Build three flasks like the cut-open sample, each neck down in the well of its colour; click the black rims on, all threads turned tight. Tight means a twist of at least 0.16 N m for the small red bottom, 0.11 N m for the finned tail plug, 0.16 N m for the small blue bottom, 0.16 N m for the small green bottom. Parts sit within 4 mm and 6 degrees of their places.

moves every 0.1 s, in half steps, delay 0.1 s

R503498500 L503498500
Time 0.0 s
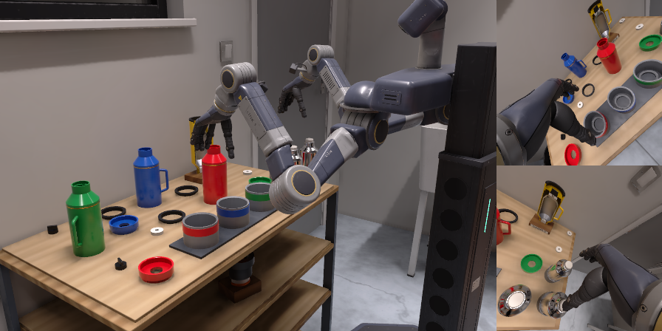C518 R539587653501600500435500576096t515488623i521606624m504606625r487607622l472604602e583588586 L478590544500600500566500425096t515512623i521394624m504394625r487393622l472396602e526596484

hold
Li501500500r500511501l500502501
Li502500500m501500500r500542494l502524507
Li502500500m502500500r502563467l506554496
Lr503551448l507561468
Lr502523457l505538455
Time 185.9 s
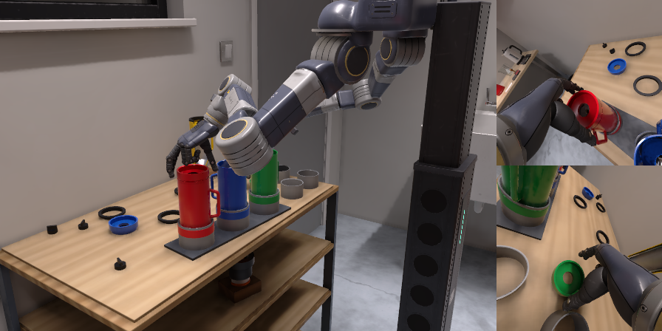C518 R510642647500600500412500452096t515488623i523604625m506606625r490540566l479540560e605571648 L462601535499600501596501529096t516513623i524395624m506394625r490460566l479461559e498566465

L502502501
L500502500
L501500498
hold
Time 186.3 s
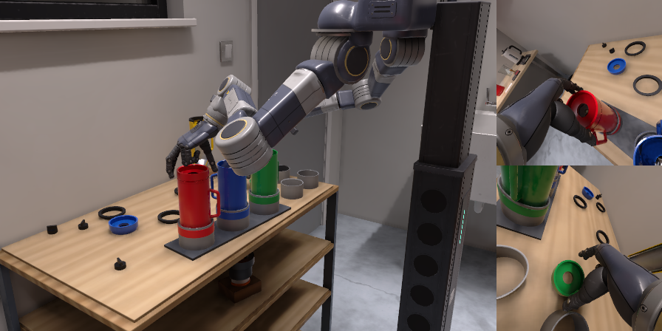C518 R510642647500600500412500452096t515488623i523604625m506606625r490540566l479540560e605571648 L462601535499600500596501529096t516513623i524395624m506394625r490460566l479461559e498566466

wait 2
Lt499497501i500506501m500503500
Lt499495501i500509501m500505500
Li500508501
Lt500495501i500506501m500505500
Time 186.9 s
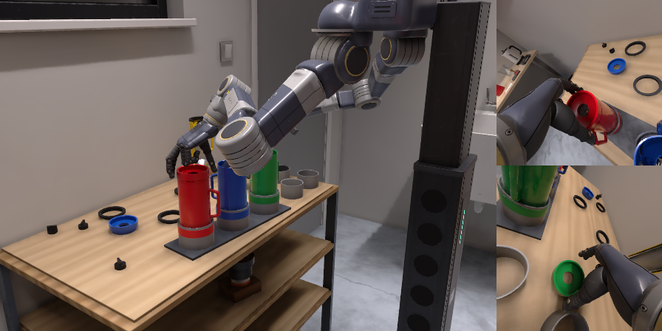C518 R510642647500600500412500452096t515488623i523604625m506606625r490540566l479540560e605571648 L462601535499600500596501529096t515511623i524398625m506396625r490460566l479461559e498566466

Lt500494500i500506500m500505500
Lt500494500m500505500
Lt500501500i500499500m500505500
Lt500501500m500505500
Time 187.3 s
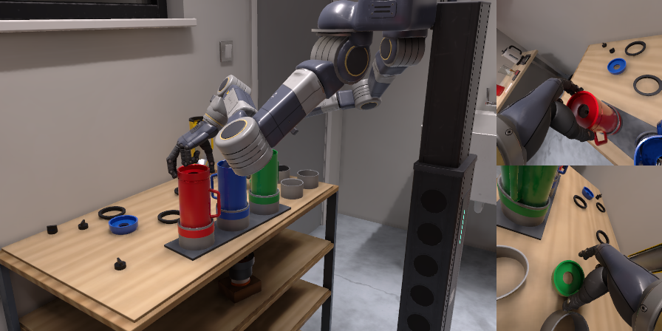C518 R510642647500600500412500452096t515488623i523604625m506606625r490540566l479540560e605571648 L462601535499600500596501529085t515505624i524405625m506404625r490460566l479461559e498566466

Lm500505500
Lt500492501i499504500m500503500
Lt501472502i499514501m500510500r500500498l500500498
Lt502455498i498522500m500519498r500500497
Lt503451495i498525500m499524497l501500497
Li498526499m499525496r500500497
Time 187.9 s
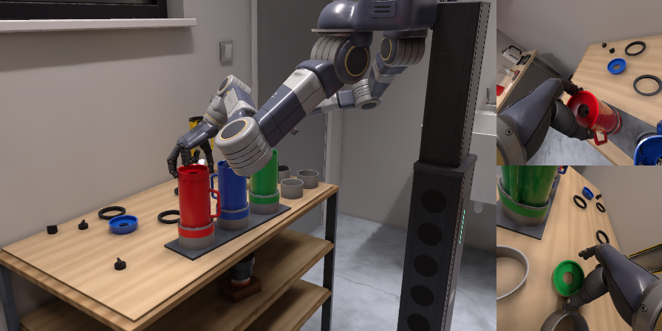C518 R510642647500600500412500452096t515488623i523604625m506606625r490540566l479540560e605571648 L462601535499600501596501529080t515501625i524406625m506406625r490460564l479461558e498566466

Lm500525496r500500497l501500498
L503506500l500500498
L503512500499504502500t502453494r500500497l500500498
L503514500500538500500e518484461
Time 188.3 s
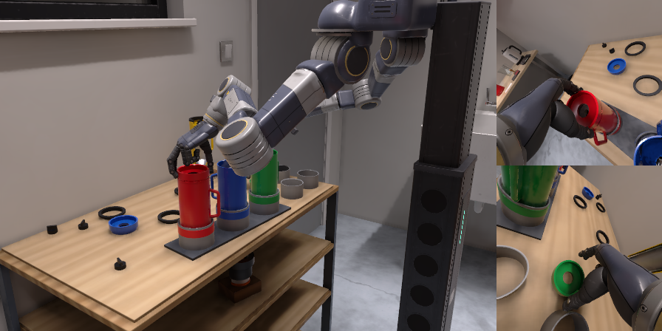C518 R510642647500600500412500452096t515488623i523604625m506606625r490540566l479540560e605571648 L462601535499600501596501529079t515501625i524406625m506406625r490460561l479460555e499566466

L501514498498578499500r500499497l500499498e538462422
L502512497498598499500e549448410
L504512498500600500500e548438419
L506512499500596500500r500499498l500499498e534432438
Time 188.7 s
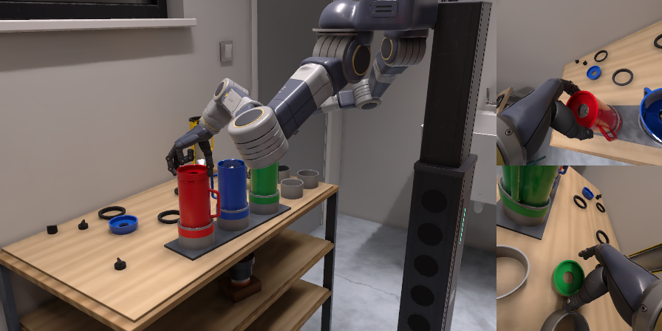C518 R511642647500600500412500452096t515488623i523604625m506606625r490540566l479540560e605571648 L462602535499600500598501481079t514501625i524407625m506406625r490459558l479460553e505558452

L506512499500590500500e517428458
L504512498500580500500e503432475
L501512496502572501500t504453494r499498499e494446491
L501512496502568501500e492476501
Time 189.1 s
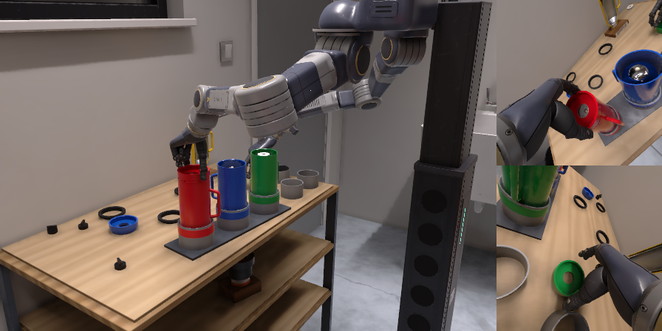C518 R511642647500600500412500452096t515488623i523604625m506606625r490540566l479540560e605571648 L462602535499600500559501419079t513501625i524407625m506406625r490458556l478459551e508541442

L501510496500568500500e490512510
L501510498500574500500e486542520
L503510500502580501500
L502510497500588500500
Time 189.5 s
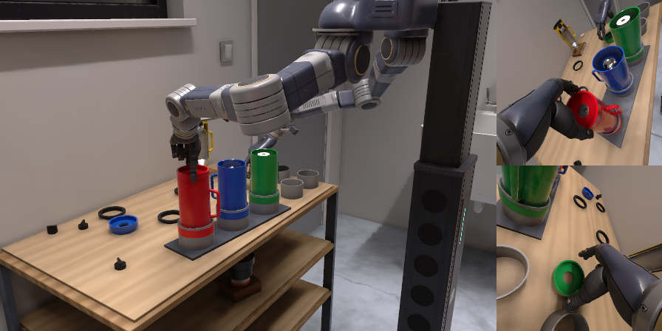C518 R511642647500600500412500452096t515488623i523604625m506606625r490540566l479540560e605571648 L462602535499600500509500400079t514501625i524407625m506407625r490457556l478459551e506541444

L502510497500596500500
L503510500500600500500e436502570
L503508500500602500500e433486577
L501508498500602500500e437486585
